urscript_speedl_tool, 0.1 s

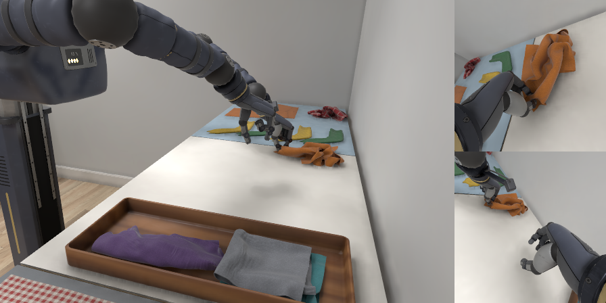R 91 267 854, 8 99 10, 94 -10 32, 24, tips 15 20 124, 15 74 125, 6 44 74, -10 40 66, -21 39 60. L 205 387 1112, 2 100 -4, -94 0 -35, 0, tips 16 -39 122, 17 -54 124, 6 -45 63, -10 -42 56, -22 -42 51. Base. Camera 401, 1 34 94, 100 -4 0

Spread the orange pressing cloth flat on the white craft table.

speedl(in_tool([0.000, 0.000, 0.000, 0.00, 0.00, 0.00]), a=5) # right
rq_move(192) # right
set_thumb([0.000, 0.000, 0.000]) # right
set_index([0.000, 0.000, 0.000]) # right
set_middle([0.000, 0.000, 0.000]) # right
set_ring([0.000, 0.000, 0.000]) # right
set_little([0.000, 0.000, 0.000]) # right
speedl(in_tool([0.003, -0.009, -0.002, 0.00, 0.00, 0.00]), a=5) # left
rq_move(254) # left
set_thumb([0.000, 0.000, 0.000]) # left
set_index([-0.001, 0.012, -0.006]) # left
set_middle([0.000, 0.000, 0.000]) # left
set_ring([0.000, 0.000, 0.000]) # left
set_little([0.000, 0.000, 0.000]) # left
set_base([0.000, 0.000, 0.00])
